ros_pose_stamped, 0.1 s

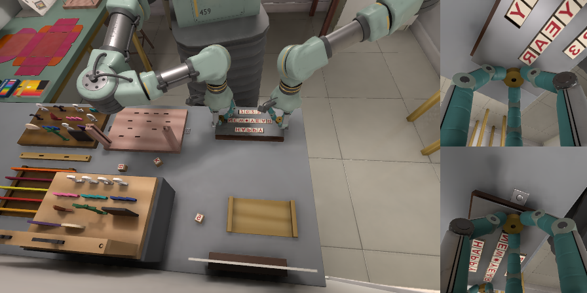R 341 -53 45, 0 0 -100, -91 42 0, 22, tips 0 -19 146, 17 8 146, -16 10 146. L 395 148 45, 0 0 -100, -64 -77 0, 22, tips 0 18 146, 16 -10 146, -17 -9 145. Base. Camera 794 -93 640, -49 3 -87, 17 98 -7
right_pose: {position: {x: 0.3411, y: -0.0530, z: 0.0450}, orientation: {x: 0.539, y: -0.842, z: -0.001, w: 0.001}}
right_gripper: {position: 0.0217}
right_thumb: {thumb_x: 0.0000, thumb_y: -0.0187, thumb_z: 0.1461}
right_index: {index_x: 0.0168, index_y: 0.0084, index_z: 0.1455}
right_middle: {middle_x: -0.0160, middle_y: 0.0102, middle_z: 0.1459}
left_pose: {position: {x: 0.3954, y: 0.1479, z: 0.0453}, orientation: {x: -0.940, y: 0.342, z: 0.001, w: 0.001}}
left_gripper: {position: 0.0217}
left_thumb: {thumb_x: 0.0000, thumb_y: 0.0183, thumb_z: 0.1461}
left_index: {index_x: 0.0156, index_y: -0.0105, index_z: 0.1458}
left_middle: {middle_x: -0.0173, middle_y: -0.0087, middle_z: 0.1454}
base: {forward: 0.0000, left: 0.0000, turn_left: 0.000}

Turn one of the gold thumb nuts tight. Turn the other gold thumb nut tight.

right_pose: {position: {x: 0.3414, y: -0.0520, z: 0.0453}, orientation: {x: 0.400, y: -0.917, z: -0.002, w: 0.001}}
right_gripper: {position: 0.0066}
right_thumb: {thumb_x: 0.0000, thumb_y: -0.0085, thumb_z: 0.1413}
right_index: {index_x: 0.0036, index_y: 0.0040, index_z: 0.1396}
right_middle: {middle_x: -0.0069, middle_y: -0.0004, middle_z: 0.1399}
left_pose: {position: {x: 0.3957, y: 0.1477, z: 0.0453}, orientation: {x: -0.873, y: 0.488, z: 0.002, w: 0.001}}
left_gripper: {position: 0.0067}
left_thumb: {thumb_x: 0.0000, thumb_y: 0.0095, thumb_z: 0.1424}
left_index: {index_x: 0.0068, index_y: 0.0005, index_z: 0.1398}
left_middle: {middle_x: -0.0041, middle_y: -0.0044, middle_z: 0.1394}
base: {forward: 0.0001, left: -0.0001, turn_left: 0.000}
